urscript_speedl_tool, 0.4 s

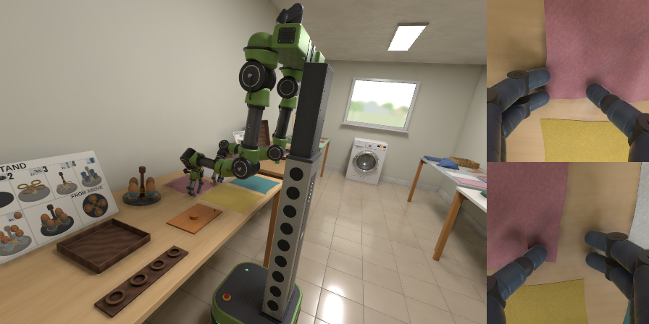R -113 542 1446, 2 100 5, 44 -6 89, 35, tips 0 -28 146, 12 24 147, -12 24 146. L -217 543 1234, 0 100 0, 44 0 90, 34, tips 0 26 146, 12 -25 146, -12 -25 146. Base. Camera 1381, 3 26 97, 99 -11 0

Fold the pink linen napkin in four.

speedl(in_tool([0.001, 0.026, 0.002, 0.00, 0.00, 0.00]), a=5) # right
rq_move(187) # right
set_thumb([0.000, 0.003, 0.000]) # right
set_index([0.000, 0.000, 0.000]) # right
set_middle([0.000, 0.000, 0.000]) # right
speedl(in_tool([0.000, 0.000, 0.000, 0.00, 0.00, 0.00]), a=5) # left
rq_move(184) # left
set_thumb([0.000, 0.000, 0.000]) # left
set_index([0.000, 0.000, 0.000]) # left
set_middle([0.000, 0.000, 0.000]) # left
set_base([0.000, 0.000, 0.000])
